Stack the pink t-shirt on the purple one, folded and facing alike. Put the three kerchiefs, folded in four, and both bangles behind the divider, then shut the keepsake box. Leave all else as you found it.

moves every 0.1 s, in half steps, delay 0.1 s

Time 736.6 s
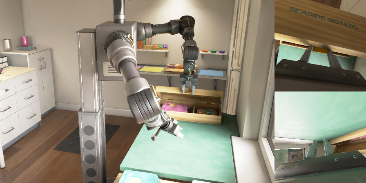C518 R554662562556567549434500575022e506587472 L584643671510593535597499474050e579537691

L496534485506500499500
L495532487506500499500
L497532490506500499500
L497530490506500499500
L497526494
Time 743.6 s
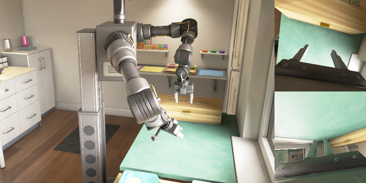C518 R554662563556567549434500575022e506587471 L571644637512596525596495473076e577539664

hold
hold
hold
hold
hold
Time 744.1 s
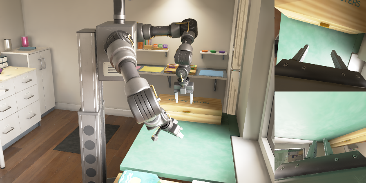C518 R554662563556567549434500575022e506587471 L571644637512596525596495473076e577539664

hold
hold
hold
hold
hold
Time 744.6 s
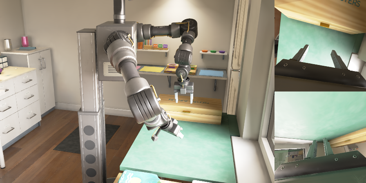C518 R554662563556567549434500575022e506587471 L571644637512596525596495473076e577539664

done
